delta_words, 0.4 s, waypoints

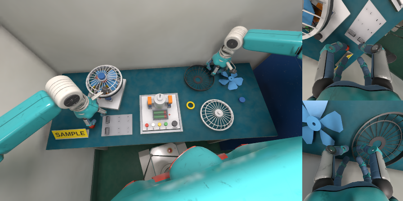R 328 638 434, 0 100 -1, -89 0 45, 30, tips 0 -22 123, 21 0 123, 0 21 123, -21 0 123. L -241 547 162, -1 100 0, 100 1 -6, 39, tips 0 26 123, 26 0 123, 0 -26 123, -27 0 123. Base. Camera 694, -2 93 38, 100 2 0

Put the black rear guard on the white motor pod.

R right 0 open 1t500500500i500500500m500500500r500500500 L left 68 down 66 near 18 ccw 6 open 1t500500500i500500500m500500500r500500500 B500500500
